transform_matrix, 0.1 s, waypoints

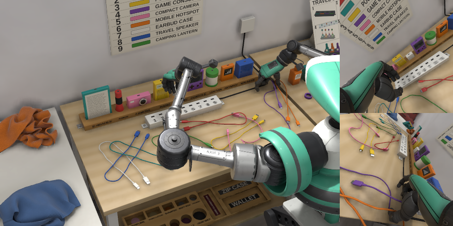R 652 -181 16, -1 0 -100, 22 98 0, 43, tips 13 7 119, 15 87 120, 6 44 74, -10 40 66, -21 39 59. L 588 277 195, 0 1 -100, -100 0 0, 24, tips 15 -28 124, 21 -66 126, 4 -67 125, -12 -67 122, -28 -69 109. Base. Camera -632 865 1324, 67 -30 -67, -41 -91 1
right matrix: -0.975 0.221 -0.006 0.652 0.221 0.975 -0.002 -0.181 0.005 -0.003 -1.000 0.016; gripper: 0.043; thumb: 0.013 0.007 0.119; index: 0.015 0.087 0.120; middle: 0.006 0.044 0.074; ring: -0.010 0.040 0.066; little: -0.021 0.039 0.059
left matrix: -0.003 -1.000 0.002 0.588 -1.000 0.003 0.011 0.277 -0.011 -0.002 -1.000 0.195; gripper: 0.024; thumb: 0.015 -0.028 0.124; index: 0.021 -0.066 0.126; middle: 0.004 -0.067 0.125; ring: -0.012 -0.067 0.122; little: -0.028 -0.069 0.109
base: 0.000 0.000 0.000

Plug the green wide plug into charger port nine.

right matrix: -0.975 0.221 -0.006 0.651 0.221 0.975 -0.002 -0.181 0.005 -0.003 -1.000 0.017; thumb: 0.015 0.007 0.119
left matrix: 0.000 -1.000 0.000 0.588 -1.000 0.000 0.000 0.277 0.000 0.000 -1.000 0.195; thumb: 0.015 -0.027 0.125; index: 0.021 -0.066 0.125; ring: -0.012 -0.068 0.122
base: 0.000 -0.001 0.000
